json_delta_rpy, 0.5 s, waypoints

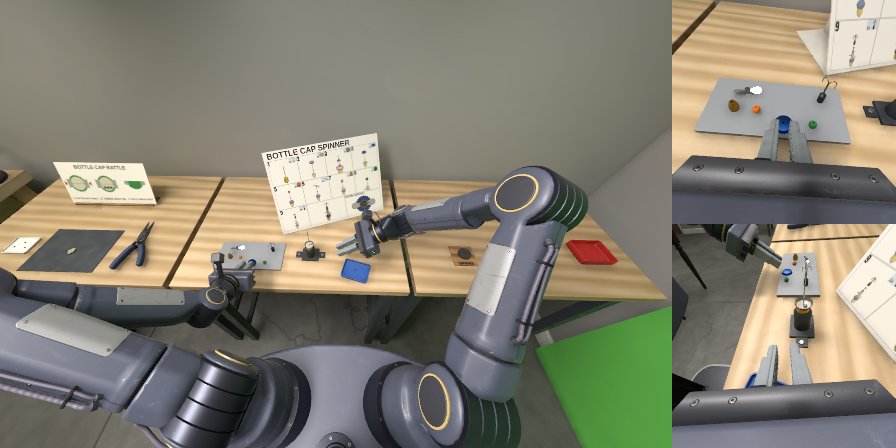R 450 -2 77, -10 82 -56, 99 13 0, 15. L 404 301 43, 81 0 -58, 0 -100 0, 12. Base. Camera 49 3 685, 64 2 -77, 3 -100 0

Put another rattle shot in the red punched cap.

{"right": {"position": {"x": -32.4, "y": -55.7, "z": -34.3}, "rotation": {"roll": -1.7, "pitch": -0.2, "yaw": -9.7}}, "left": {"position": {"x": 0.4, "y": 0.0, "z": 0.6}, "rotation": {"roll": 0.1, "pitch": 0.0, "yaw": 0.0}}, "base": {"forward": 0.8, "left": -0.1, "turn_left": -0.1}}
